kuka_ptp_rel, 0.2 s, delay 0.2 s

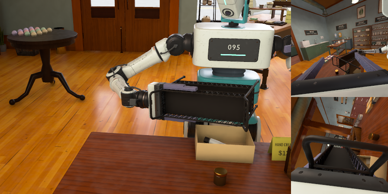R joints 5 60 -13 111 -27 46 -3, 451 -158 204, 34 94 8, 9 6 -99, 100. L joints 24 35 33 133 -72 84 -10, 375 196 377, 48 -88 -7, -88 -48 1, 128. Torso joints 343. Camera 1506 -182 635, -92 -13 -36, -13 99 0

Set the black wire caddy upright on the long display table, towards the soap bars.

R: PTP_REL {A1 6.53, A2 -1.67, A3 -2.09, A4 -3.12, A5 -3.95, A6 -0.16, A7 -2.04}
R: GRIP(89.9)
